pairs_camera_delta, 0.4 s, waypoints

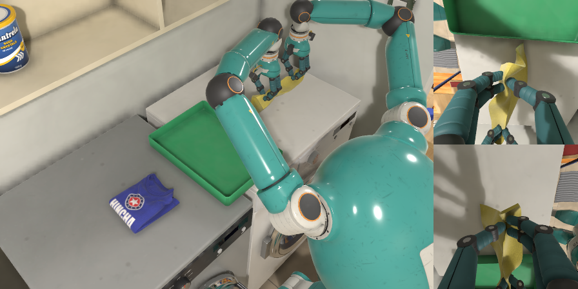R 263 -243 1407, 3 67 74, 72 50 -48, 1, tips 0 -9 144, 12 9 146, -12 9 145. L 157 -165 1332, 3 67 74, -72 -50 48, 2, tips 0 10 143, 12 -10 145, -12 -8 145. Base. Camera 1003, -1 -69 -72

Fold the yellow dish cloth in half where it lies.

R: position x=+11 y=-4 z=-17 rotation rx=+0.0 ry=+0.3 rz=+0.4 grip=-1 thumb thumb_x=+0 thumb_y=+13 thumb_z=-7 index index_x=+0 index_y=-10 index_z=-5 middle middle_x=+0 middle_y=-9 middle_z=-4 | L: position x=+9 y=-5 z=-16 rotation rx=-0.1 ry=+0.1 rz=+0.0 grip=-2 thumb thumb_x=+0 thumb_y=-12 thumb_z=-6 index index_x=+0 index_y=+10 index_z=-3 middle middle_x=+0 middle_y=+8 middle_z=-3
